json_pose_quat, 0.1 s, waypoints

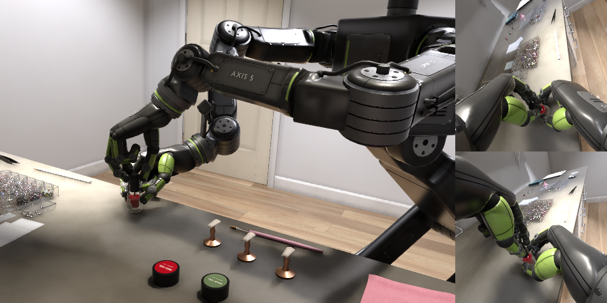R 610 94 27, 50 66 -56, 82 -58 5, 19, tips 15 29 124, 23 63 126, 6 62 125, -10 43 56, -22 42 51. L 612 97 70, 1 1 -100, -96 28 0, 10, tips 15 -33 125, 24 -55 126, 6 -61 125, -10 -40 66, -21 -39 59. Camera 654 796 314, -28 -92 -27, -96 28 6
{"right": {"position": [0.610, 0.094, 0.027], "rotation": [0.197, -0.779, -0.416, -0.426], "gripper": 0.019, "thumb": [0.015, 0.029, 0.124], "index": [0.023, 0.063, 0.126], "middle": [0.006, 0.062, 0.125], "ring": [-0.010, 0.043, 0.056], "little": [-0.022, 0.042, 0.051]}, "left": {"position": [0.612, 0.097, 0.070], "rotation": [0.007, -0.602, 0.799, 0.003], "gripper": 0.010, "thumb": [0.015, -0.033, 0.125], "index": [0.024, -0.055, 0.126], "middle": [0.006, -0.061, 0.125], "ring": [-0.010, -0.040, 0.066], "little": [-0.021, -0.039, 0.059]}}

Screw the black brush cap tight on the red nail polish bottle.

{"right": {"position": [0.609, 0.094, 0.024], "rotation": [0.199, -0.779, -0.417, -0.424], "gripper": 0.004, "thumb": [0.016, 0.056, 0.114], "index": [0.020, 0.044, 0.119], "middle": [0.005, 0.049, 0.119], "little": [-0.021, 0.042, 0.051]}, "left": {"position": [0.613, 0.098, 0.070], "rotation": [0.003, -0.514, 0.858, 0.006], "gripper": 0.008, "thumb": [0.014, -0.033, 0.125], "index": [0.024, -0.051, 0.126], "middle": [0.006, -0.060, 0.125]}}
